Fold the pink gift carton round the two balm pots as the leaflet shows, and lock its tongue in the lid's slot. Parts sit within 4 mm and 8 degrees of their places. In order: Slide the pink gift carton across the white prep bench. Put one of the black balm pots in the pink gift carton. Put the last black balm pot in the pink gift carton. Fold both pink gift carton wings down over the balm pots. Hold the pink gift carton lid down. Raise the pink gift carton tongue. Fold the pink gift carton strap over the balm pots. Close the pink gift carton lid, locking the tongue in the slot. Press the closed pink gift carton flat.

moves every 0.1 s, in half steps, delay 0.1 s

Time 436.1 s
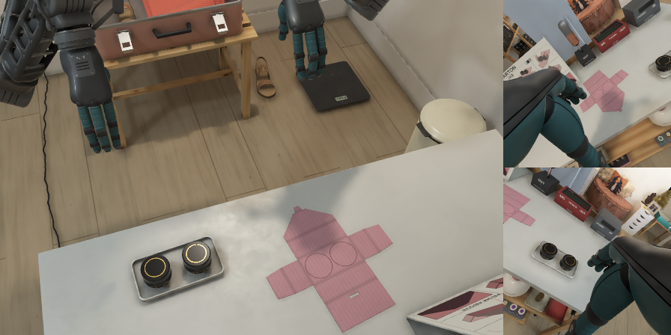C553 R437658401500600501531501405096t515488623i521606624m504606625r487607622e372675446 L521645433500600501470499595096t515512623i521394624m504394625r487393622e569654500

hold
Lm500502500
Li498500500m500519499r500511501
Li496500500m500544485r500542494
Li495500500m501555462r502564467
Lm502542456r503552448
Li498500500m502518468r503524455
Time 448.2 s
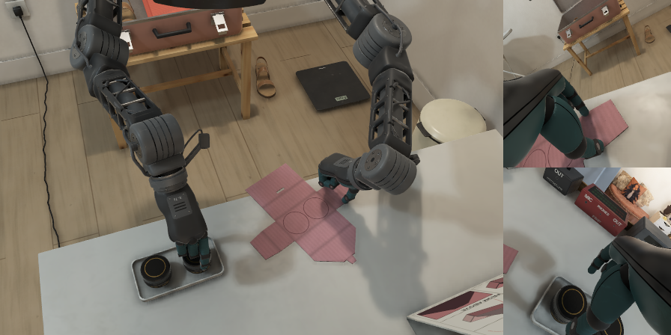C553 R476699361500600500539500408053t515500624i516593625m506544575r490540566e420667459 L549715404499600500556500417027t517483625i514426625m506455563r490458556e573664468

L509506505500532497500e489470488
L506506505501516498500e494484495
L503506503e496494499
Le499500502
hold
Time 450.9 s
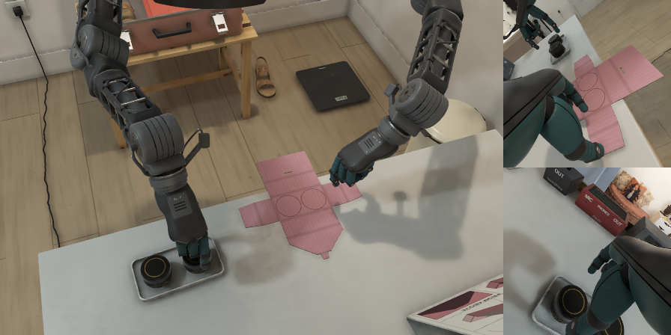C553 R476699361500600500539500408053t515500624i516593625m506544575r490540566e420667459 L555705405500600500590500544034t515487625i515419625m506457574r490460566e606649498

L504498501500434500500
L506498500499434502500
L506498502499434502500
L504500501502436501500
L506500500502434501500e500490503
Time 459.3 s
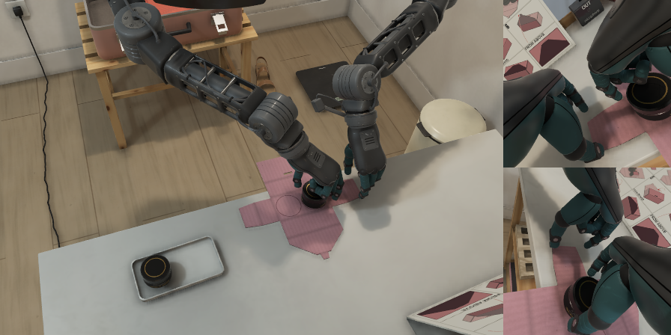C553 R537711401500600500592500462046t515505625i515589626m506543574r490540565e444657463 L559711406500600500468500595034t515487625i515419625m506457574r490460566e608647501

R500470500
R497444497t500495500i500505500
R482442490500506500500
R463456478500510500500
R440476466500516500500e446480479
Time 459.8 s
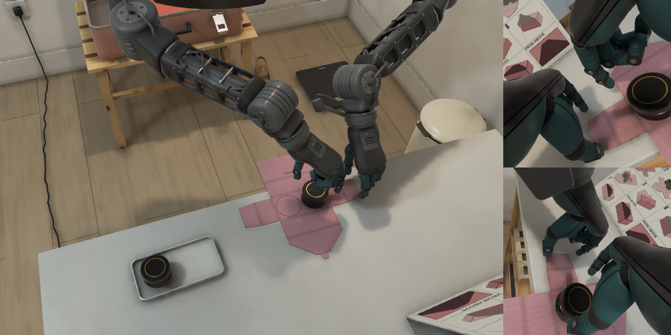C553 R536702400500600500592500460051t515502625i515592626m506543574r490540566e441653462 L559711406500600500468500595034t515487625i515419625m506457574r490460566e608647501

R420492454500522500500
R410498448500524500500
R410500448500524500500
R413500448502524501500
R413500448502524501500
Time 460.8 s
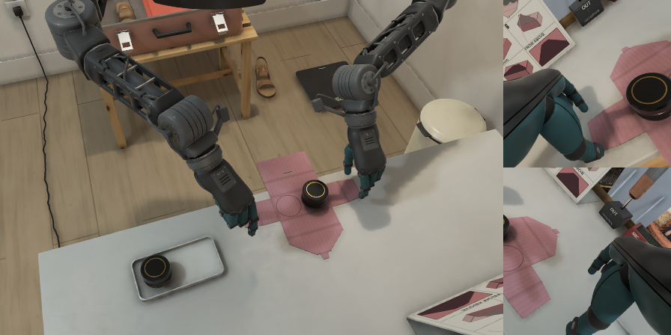C553 R492698375500600500567500426053t515500625i515593626m506543574r490540566e412649456 L559711406500600500468500595034t515487625i515419625m506457574r490460566e608647501

R412500449500524500500
R412498449500524500500
R413498448500526500500e486492501
R411500446500526500500
R417498452499522502500
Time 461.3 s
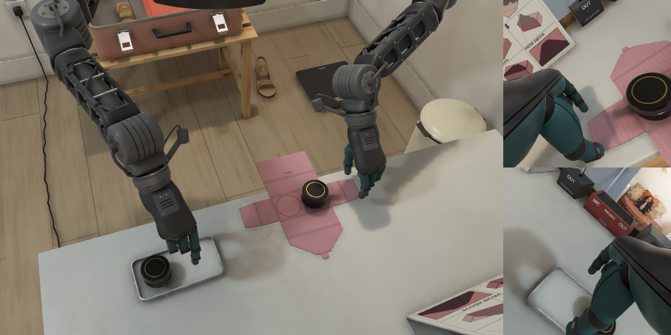C553 R465698359500600500547500411053t515500625i515593626m506543574r490540566e405649457 L559711406500600500468500595034t515487625i515419625m506457574r490460566e608647501

R448500471499514502500
hold
R501500498500500500500
hold
R500500500
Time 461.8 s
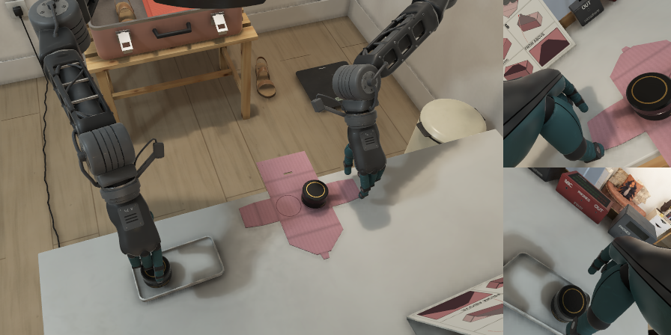C553 R456698354500600500539500408053t515500625i515593626m506543574r490540566e405649457 L559711406500600500468500595034t515487625i515419625m506457574r490460566e608647501

R500504500
R500520500
R501536498
R500542497
R500538497
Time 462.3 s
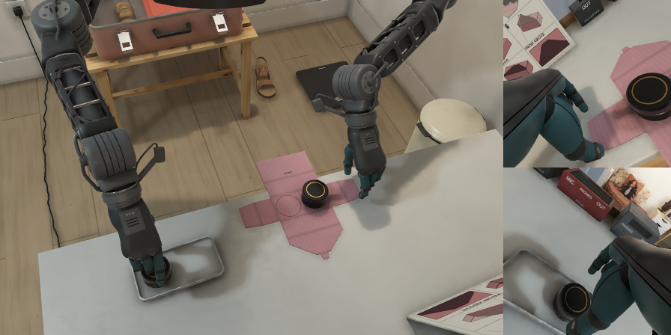C553 R456702354500600500539500408053t515500625i515593626m506543574r490540566e406651457 L559711406500600500468500595034t515487625i515419625m506457574r490460566e608647501

R500536500
R500532500
R500520500
R500508500
hold
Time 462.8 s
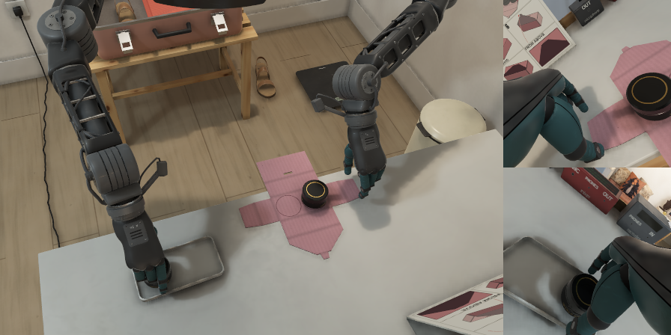C553 R456711354500600500539500408053t515500625i515593626m506543574r490540566e407655457 L559711406500600500468500595034t515487625i515419625m506457574r490460566e608647501

Rt500504500i500497500
hold
Rt500504500i500497500
Rt500504500i500497500
Rt500504500i500497500
Rt500504500i500497500
Rt500504500i500497500
Rt500504500i500497500
Ri500497500
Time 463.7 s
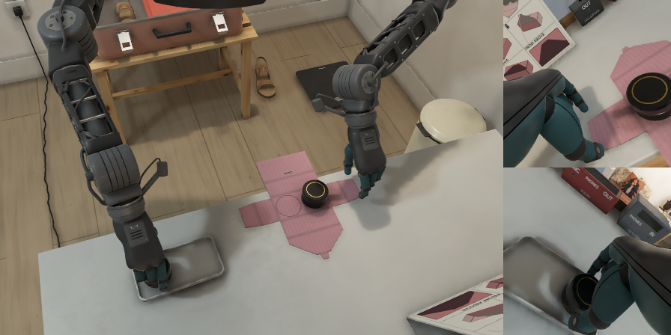C553 R456711354500600500539500408039t515510625i515585626m506543574r490540566e407655457 L559711406500600500468500595034t515487625i515419625m506457574r490460566e608647501

Rt500503500i500496500
Rt500503500i500496500
Rt500503500i500496500
Rt500503500i500496500
Rt500499500i501500500
Rt501505499i501495499m500500499r500500499
Rt501511499i501489499m500500497r500500497
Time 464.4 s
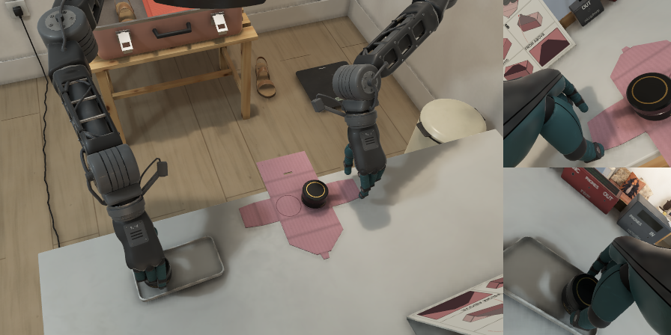C553 R456711354500600500539500408035t515512625i515582626m506543574r490540566e407655457 L559711406500600500468500595034t515487625i515419625m506457574r490460566e608647501

Rt501514498i501486498
Rm500500497r500500497
Rt500516498i501485498m500500497r500500497
Rm500500497
Rm500500497r500500497
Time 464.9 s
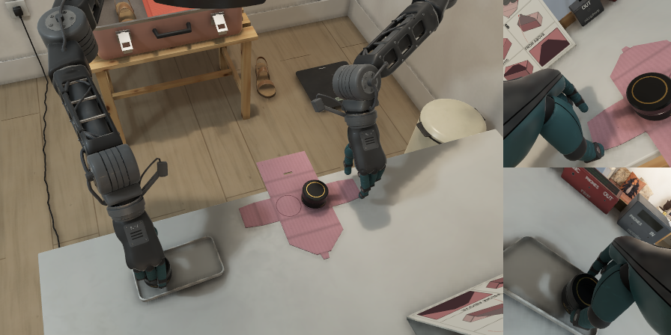C553 R456711354500600500539500408032t515514624i515580625m506544569r490540561e407655457 L559711406500600500468500595034t515487625i515419625m506457574r490460566e608647501

R500496500t501515498m500500497r500501497
R502472501
R507448504m500500497r500501498
R525448517500496500500e490470496
R549466532500490500500m500501498r500501498e487474499
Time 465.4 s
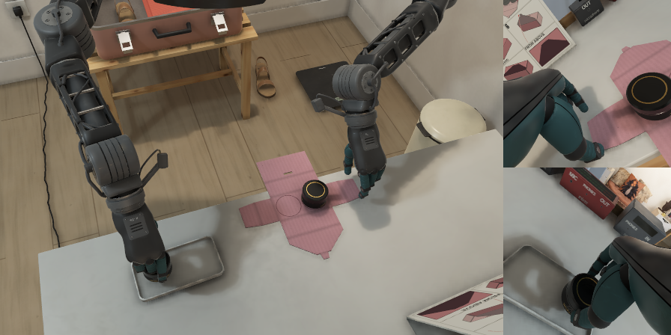C553 R458704355500600500539500408032t515514624i515580625m506544565r490541558e406653457 L559711406500600500468500595034t515487625i515419625m506457574r490460566e608647501

R571486546500486500500 Le498498499
R584496555500482500500
R590498558500482500500
R590502558502482501500
R589500559503482500500
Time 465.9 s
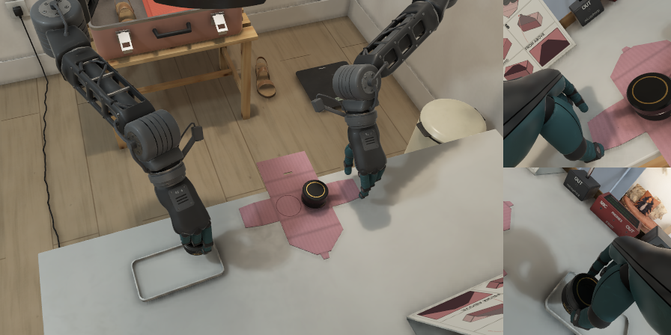C553 R481701369499600500554500416033t515514624i515580625m506545564r490542556e407649456 L559711406500600500468500595034t515487625i515419625m506457574r490460566e608647501

R589500559501482498500
R590500558500482500500
R590500558500482500500
R590500558500482500500e541494502
R587502558500484500500
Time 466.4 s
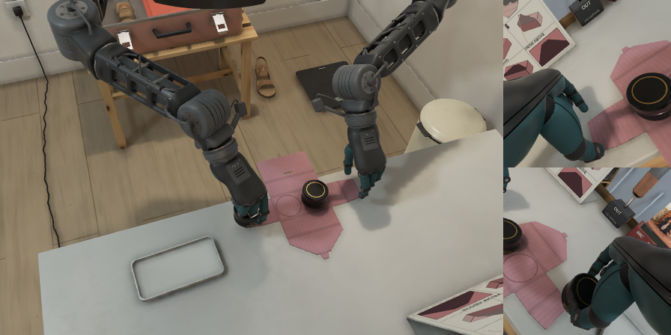C553 R505701385500600500567500426033t515514624i515580625m506545564r490542556e416649456 L559711406500600500468500595034t515487625i515419625m506457574r490460566e608647501

R583502554500484500500
R574510549501484498500
R547528531
R519540511
R502530501
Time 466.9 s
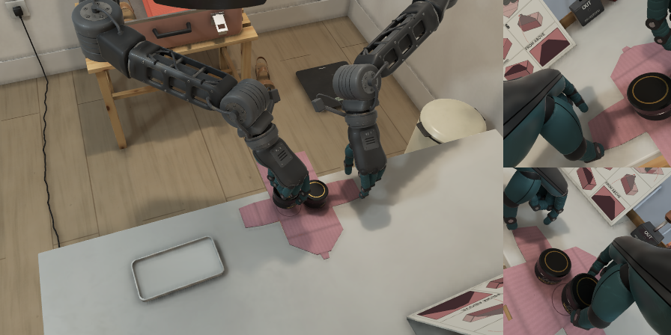C553 R521706395500600500574500433033t515514624i515580625m506545564r490542556e425652457 L559711406500600500468500595034t515487625i515419625m506457574r490460566e608647501

hold
hold
hold
R507508501
R513516501
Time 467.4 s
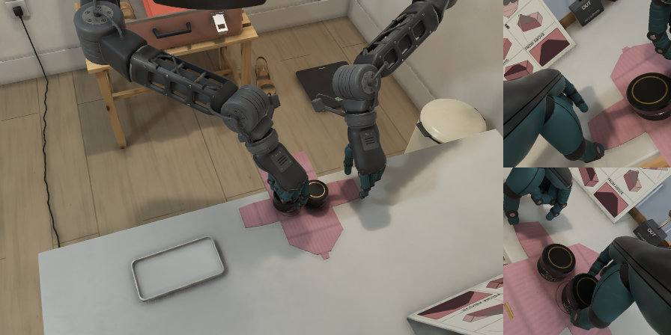C553 R521708395500600500574500433033t515514624i515580625m506545564r490542556e425653457 L559711406500600500468500595034t515487625i515419625m506457574r490460566e608647501

R511518502
R504512498
R500506500
Rt501512499i501489499m500500499r500501500
R500500500t500504500i500496500
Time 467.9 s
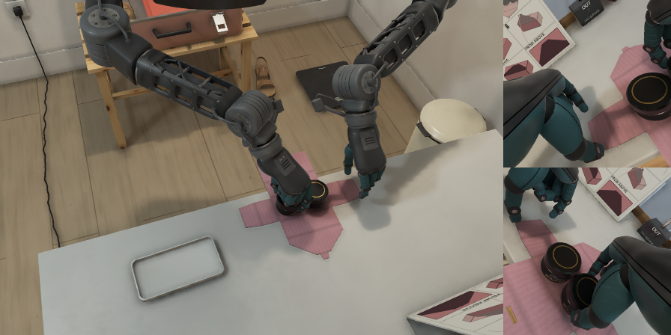C553 R522711395500600500574500433033t515514624i515580625m506545563r490543556e427655458 L559711406500600500468500595034t515487625i515419625m506457574r490460566e608647501

Rt500499500i500501500m500500501r500499500
Rt500497500i500503500m500500501r500499500
Rt500495500i500505500
Rt500491500i500509500m500499504r500499504
Rt500493500i500506500m500500506r500499505
Rt500496500m500500506r500500507
Rm500500506r500499506
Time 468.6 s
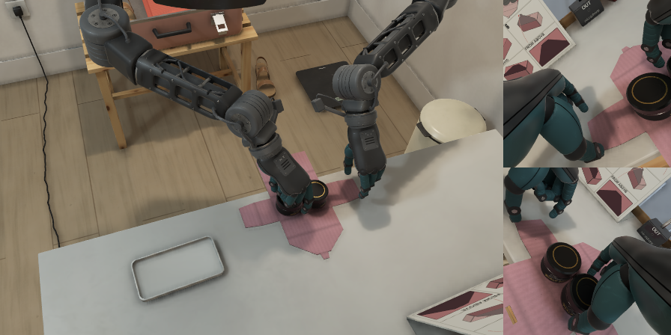C553 R522711395500600500574500433046t515505624i515589625m506544567r490541559e427655458 L559711406500600500468500595034t515487625i515419625m506457574r490460566e608647501

Rt500501500
Rt500501500m500500503r500499503
hold
Rm500500501
R500494500
R500472500
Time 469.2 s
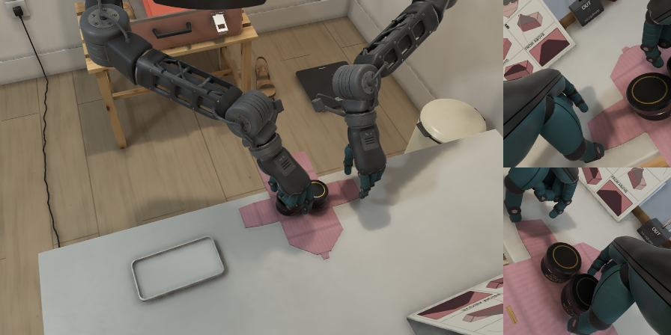C553 R522711395500600500574500433046t515505624i515589625m506544574r490540566e427655458 L559711406500600500468500595034t515487625i515419625m506457574r490460566e608647501

R497448500t500505500i500495500e495466496
R486446495500508500500e486462495
R468462488500520500500i500495500
R444488482500538500500t500504500i500495500
R423506478500552500500t500504500
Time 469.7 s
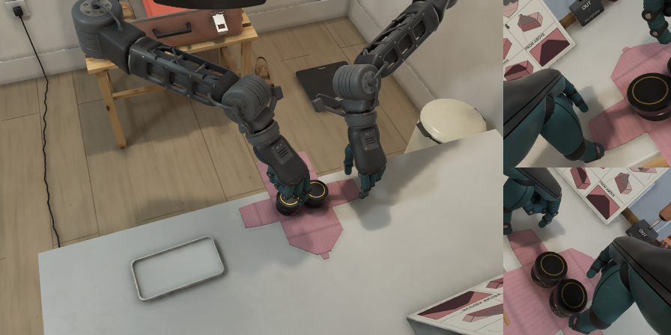C553 R518701394500600500567500425039t515509624i515584625m506544574r490540566e421647457 L559711406500600500468500595034t515487625i515419625m506457574r490460566e608647501

R416520474500556500500i500496500
R422524474500554500500i500499500
R451538483500534500500t500503500i500495500r500500499
R480546496500512500500t500501500i500501500r500501500
R494532500
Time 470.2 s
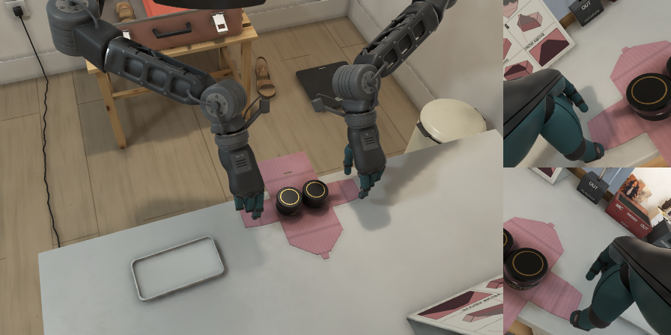C553 R500706388500600500532500405033t515513624i515579625m506544574r490540566e413647456 L559711406500600500468500595034t515487625i515419625m506457574r490460566e608647501

R498510499t500499500
hold
Rr500499500
R502502501 L500502500
R500510500 L500510503500502500500
